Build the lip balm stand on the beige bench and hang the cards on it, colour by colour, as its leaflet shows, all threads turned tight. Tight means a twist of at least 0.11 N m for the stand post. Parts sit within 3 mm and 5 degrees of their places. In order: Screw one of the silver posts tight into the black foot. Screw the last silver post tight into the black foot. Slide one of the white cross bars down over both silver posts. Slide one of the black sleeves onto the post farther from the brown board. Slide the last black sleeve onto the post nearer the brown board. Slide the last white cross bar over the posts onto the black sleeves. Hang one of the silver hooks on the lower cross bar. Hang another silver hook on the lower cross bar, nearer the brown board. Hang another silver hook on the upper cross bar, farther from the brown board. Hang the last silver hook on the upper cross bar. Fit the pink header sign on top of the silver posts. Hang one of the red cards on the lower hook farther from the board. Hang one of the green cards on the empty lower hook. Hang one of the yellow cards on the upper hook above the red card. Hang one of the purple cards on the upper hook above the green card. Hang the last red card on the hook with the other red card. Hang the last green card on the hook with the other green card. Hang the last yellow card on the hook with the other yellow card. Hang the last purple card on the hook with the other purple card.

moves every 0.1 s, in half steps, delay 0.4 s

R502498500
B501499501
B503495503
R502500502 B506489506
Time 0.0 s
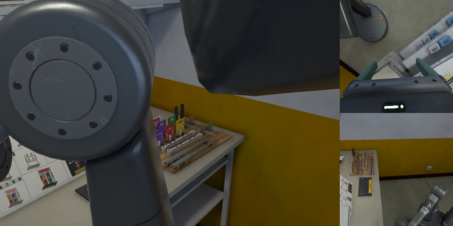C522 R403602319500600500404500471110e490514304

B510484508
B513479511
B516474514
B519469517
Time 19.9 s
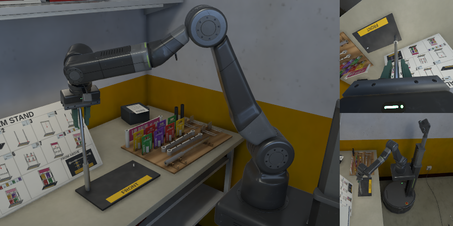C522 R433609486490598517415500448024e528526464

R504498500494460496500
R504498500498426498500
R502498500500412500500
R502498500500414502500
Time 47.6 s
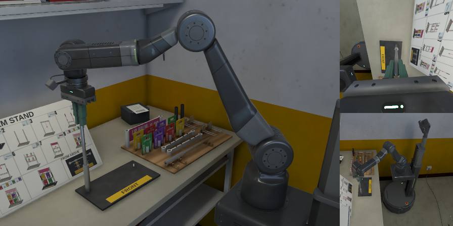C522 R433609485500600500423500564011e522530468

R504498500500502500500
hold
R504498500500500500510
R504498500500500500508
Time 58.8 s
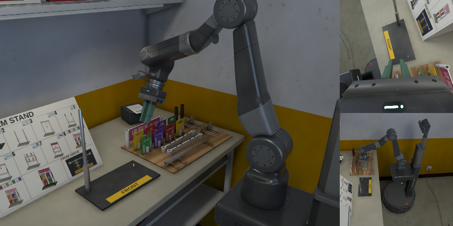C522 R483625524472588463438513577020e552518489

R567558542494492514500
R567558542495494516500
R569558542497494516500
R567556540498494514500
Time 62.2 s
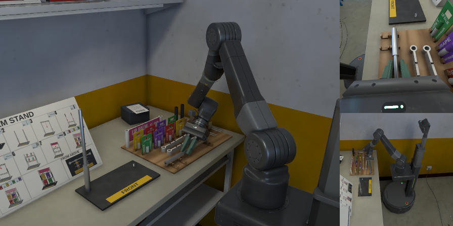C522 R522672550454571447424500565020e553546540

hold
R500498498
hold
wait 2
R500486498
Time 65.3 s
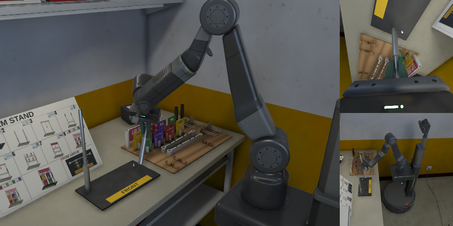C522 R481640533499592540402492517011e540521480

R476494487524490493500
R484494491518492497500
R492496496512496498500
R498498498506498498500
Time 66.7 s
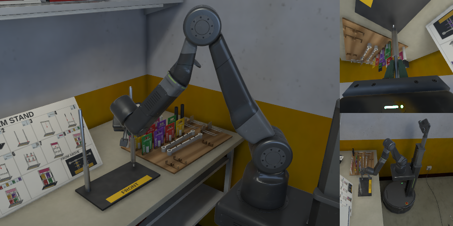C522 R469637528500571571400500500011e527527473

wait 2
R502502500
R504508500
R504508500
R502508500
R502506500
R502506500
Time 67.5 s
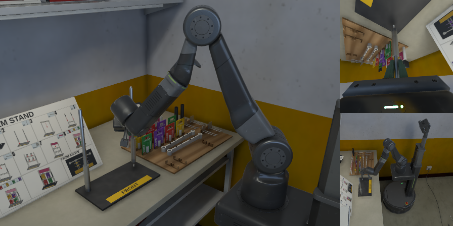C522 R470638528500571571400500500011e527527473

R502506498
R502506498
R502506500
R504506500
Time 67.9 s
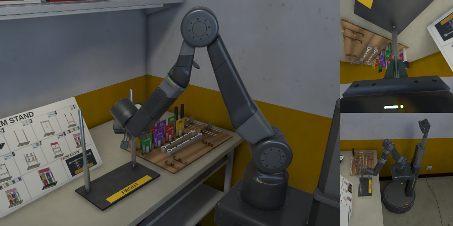C522 R470640528500571571400500500011e526528473

hold
hold
R502492500
R502482500
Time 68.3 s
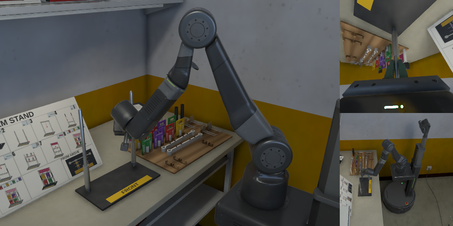C522 R470642528500571571400500500011e524529474

R502474500
R504468500
R504472502
R502492500502500500500
R500500500
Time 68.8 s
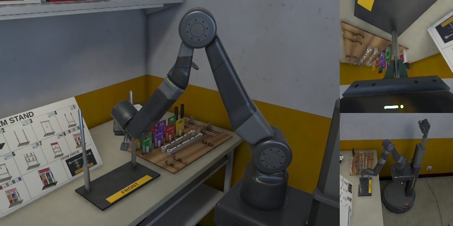C522 R470642528500571570400500500011e525529473

hold
hold
hold
hold
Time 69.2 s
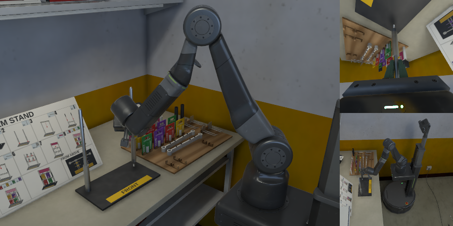C522 R470638528500570571400500500011e527527473

hold
R504500506490500502500
R504504512478500501500
R503506522476500501500
R501506526480500501500
R501506518488500500500
R502504508
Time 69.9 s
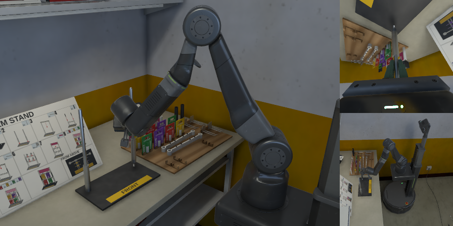C522 R470638529500573569400500500011e528527474

R504504500
R504504498
R502502496
R502502496
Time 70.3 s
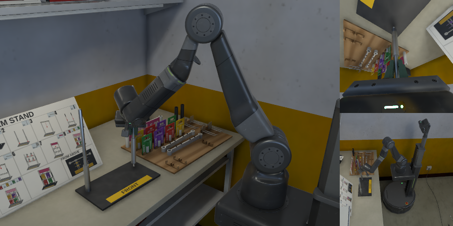C522 R470640533500582557400500500011e529526478

R502502492500500500500
R502502490502500500500
R502502486506500500500
R503504484510500500500
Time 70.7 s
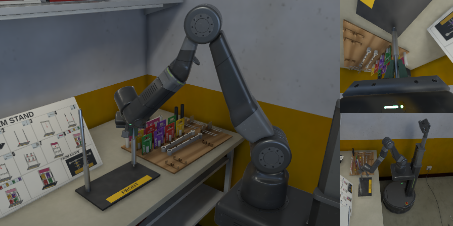C522 R470641533500582558400500500011e529527478

R503504482512500500500
R501508484512500498500
R500510488510500498500
R502514492506500500500
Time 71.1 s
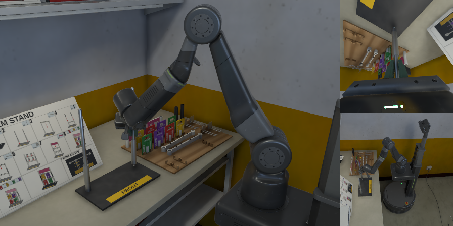C522 R470641532500579561400500500011e528527476

R502514496
R502514500498500500500
hold
hold
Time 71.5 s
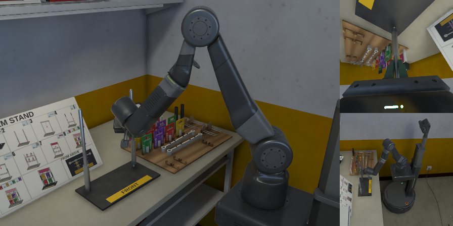C522 R470640528500572570400500500011e526528474

R502506502
R502496502
R502488502
R502480500498500502500
R504484500
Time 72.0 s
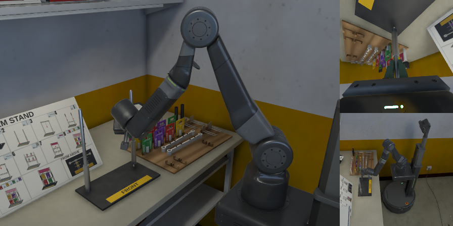C522 R470640528500570571400500500011e525528473

hold
R502498500
hold
hold
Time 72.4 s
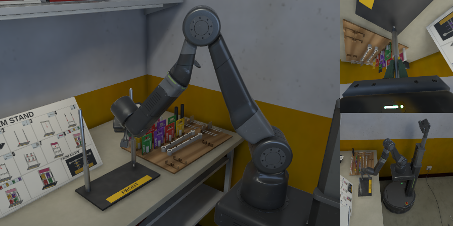C522 R470638528500572570400500500011e527527473

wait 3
R504502506490500500500
R504506514480500499500
R503506524476500501500
R503508526478500501500
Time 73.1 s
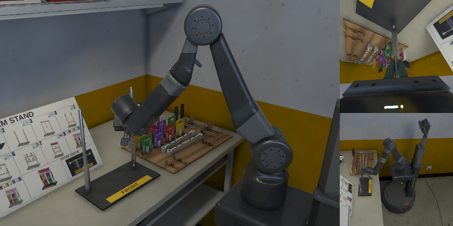C522 R470638528500572570400499500011e528527473

R503506518488500500500
R502506506
R502504500
R502504498
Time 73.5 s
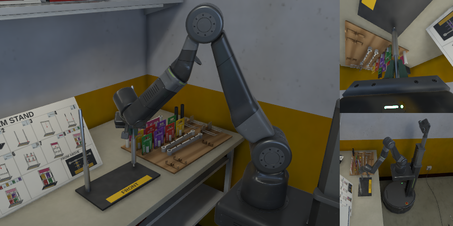C522 R470639532500581558400500500011e530526476

hold
R504500496
R504498492502500500500
R502498490504500500500
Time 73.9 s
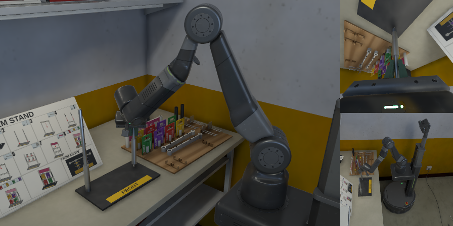C522 R470641533500583556400500500011e529527478

R502498486508500498500
R503498484512500498500
R505500484514500498500
R502502486512500500500
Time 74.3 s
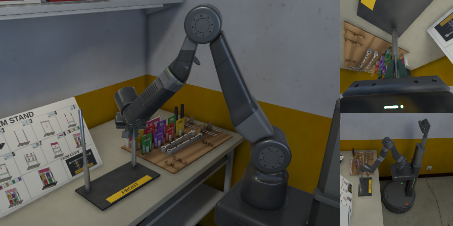C522 R470641532500582557400500500011e529527478

R502502488510500500500
R502502490510500500500
hold
hold
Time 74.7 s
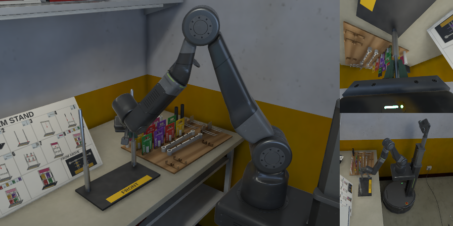C522 R470641529500576565400500500011e527528475

hold
R504502498500500500513
hold
hold
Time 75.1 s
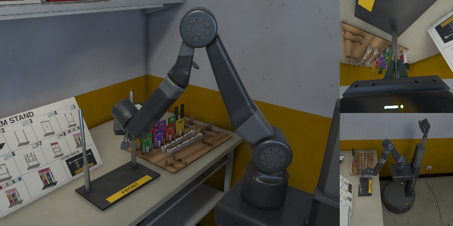C522 R470642528500572569400500500011e525529474

hold
hold
hold
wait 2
R502484500
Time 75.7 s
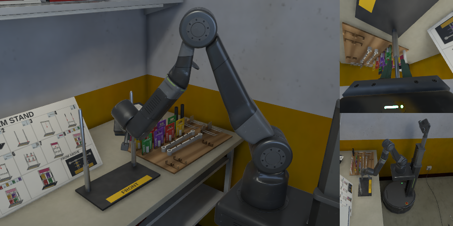C522 R470642528500572569400500500024e525529474

R502468500
R504442500
R504418500
R504402498498500500500
R502400500492500500500
R502418502482502499500
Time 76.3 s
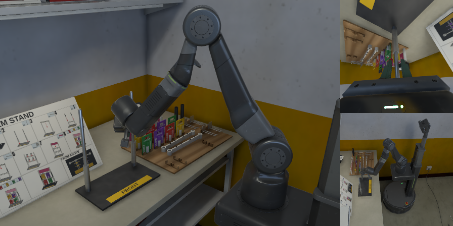C522 R470638528500572569400500500024e527527473

R502442500470502499500
R500468498464500501500
R500486500464500501500
R500492500464500501500
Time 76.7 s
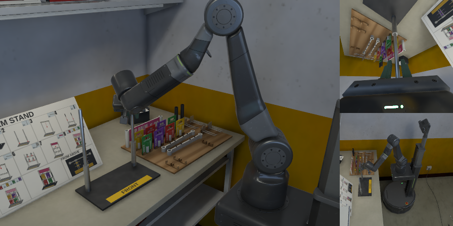C522 R470617528500576566400500500024e540520471

R502492498462500501500
R502492498462500501500
R502490498464500501500
R502490498464500499500
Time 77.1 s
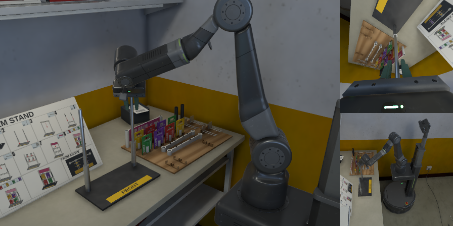C522 R470611528500590543400500500024e547518473

R502490498468500499500
R500492498476500501500
R502494498484494501500
R504498498492466500500
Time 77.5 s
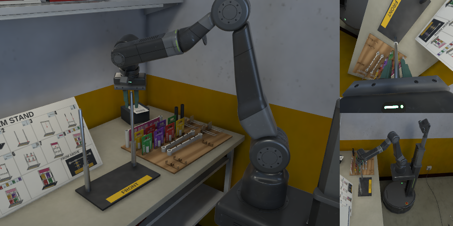C522 R470609527500599516400500500024e547518478

R502498498498436500500
R502498500500424500500
R502498500502420500500
R502500500502420500500
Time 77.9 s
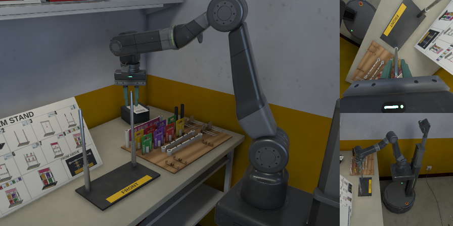C522 R470608527499600500400499495024e545519481

R504498498500426500500
R504498498500454500500
hold
hold
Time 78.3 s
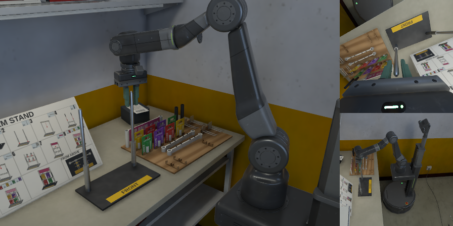C522 R470608527500600500420500441024e545519482

hold
hold
hold
hold
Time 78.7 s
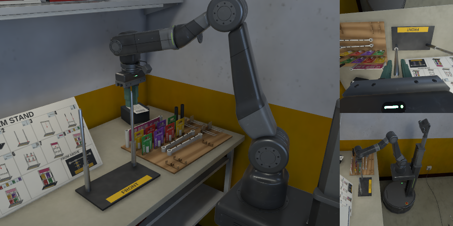C522 R470608527500600500439500421024e545519482

R500500500
R500500500500500500476
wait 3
R502498500
hold
R502498500500506500500
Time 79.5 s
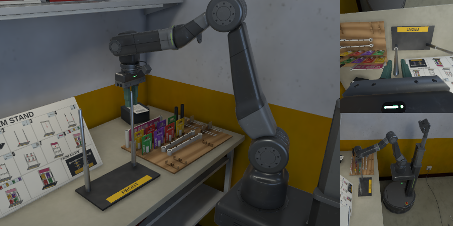C522 R470608527500600500439500421024e545519482

R502498500500542500500
R502498498500580500500
R502498498500596500500
R502498500500598500500
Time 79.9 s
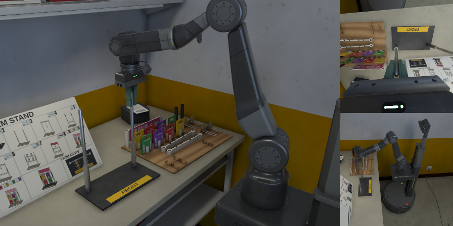C522 R470608527500600500439500421012e545519482

R502498498500598500500
R502498498500598500500
R502498498500598500500
R502498498500598500500
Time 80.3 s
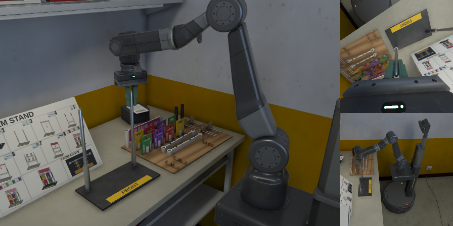C522 R470608527500600500408500460012e545519482

R500498498500598500500
R500498500500600500500
R500498500500600500500
R500498500500598500500
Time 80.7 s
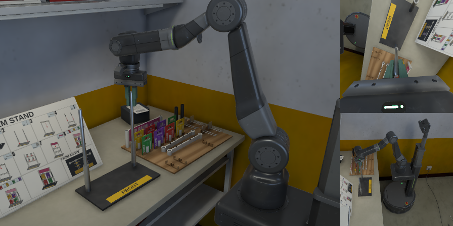C522 R470608527500600500406500534012e545519482

R500496500500598500500
R500496500500592500500
R500496500500558500500
hold
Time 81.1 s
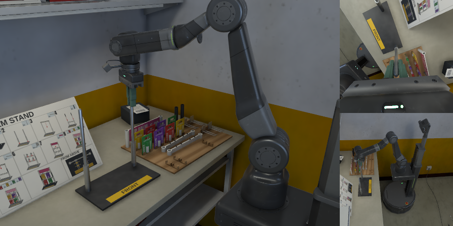C522 R470608527500600500455500589012e545519482

hold
hold
R500496500500500500510
R500496500500500500508
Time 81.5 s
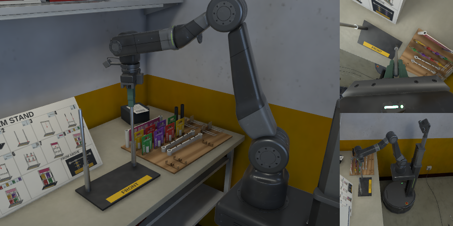C522 R470608527500600500515500599012e545519482

hold
hold
hold
hold
R502500500500476500500
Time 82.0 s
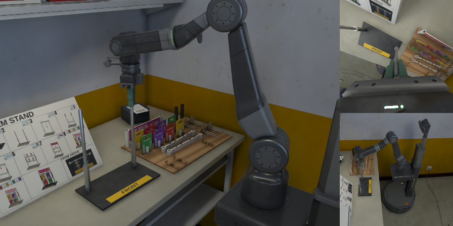C522 R470608527500600500517500599012e545519482

R502500500500434500500
R502498498500406500500
R504498498500398500500
R504498500500398500500
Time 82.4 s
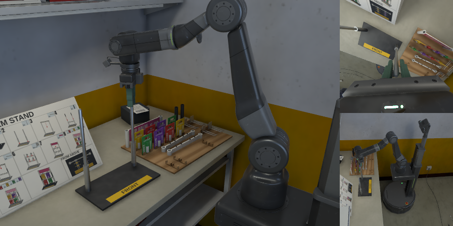C522 R470608527500600500514500599020e545519482

R502498500498398500500
R502498500498396500500
R502500500500396502500
R502500498500398502500
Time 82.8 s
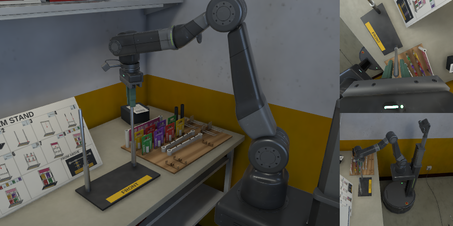C522 R470608527500600500447500585020e545519482

R502498498500398500500
R502498500500398500500
R502498500500398500500
R504498498500396500500
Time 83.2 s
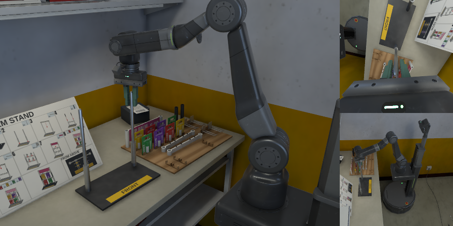C522 R470608527500600500403500522020e545519482

R502498498500396500500
R502498500500398500500
R502500500500398500500
R502500500500398502500
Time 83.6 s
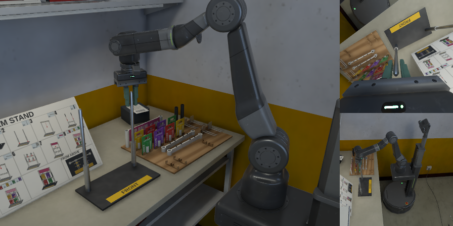C522 R470608527500600500415500447020e545519482

R502498498500398502500
R504498498500398500500
R504498500500396500500
R502498500500396500500
